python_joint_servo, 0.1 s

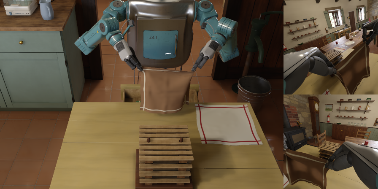R joints 82 33 -38 94 64 -77 57, 630 -118 1101, 6 62 -78, 100 0 7, 0, tips 15 40 125, 16 53 126, 7 45 63. L joints 76 19 -20 90 56 -87 26, 632 113 1100, 7 -49 -87, -93 28 -23, 0, tips 14 -39 126, 17 -52 126, 7 -45 63. Torso joints 229. Base. Camera 1661 -116 1779, -78 0 -62, 0 100 0
right.servo_j([1.437, 0.572, -0.663, 1.634, 1.124, -1.342, 0.989])
right.gripper.move(0.000)
right.move_thumb(0.015, 0.040, 0.125)
right.move_index(0.016, 0.053, 0.126)
right.move_middle(0.007, 0.045, 0.063)
left.servo_j([1.327, 0.335, -0.351, 1.572, 0.969, -1.526, 0.452])
left.gripper.move(0.000)
left.move_thumb(0.014, -0.039, 0.126)
left.move_index(0.017, -0.052, 0.126)
left.move_middle(0.007, -0.045, 0.063)
torso.move(0.229)
base.move(0.000, 0.000, 0.000)

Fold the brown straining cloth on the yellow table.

right.servo_j([1.436, 0.575, -0.666, 1.649, 1.115, -1.350, 1.007])
right.move_thumb(0.017, 0.061, 0.116)
right.move_index(0.020, 0.032, 0.117)
left.servo_j([1.341, 0.349, -0.373, 1.571, 1.000, -1.518, 0.317])
left.move_thumb(0.017, -0.062, 0.117)
left.move_index(0.020, -0.032, 0.117)
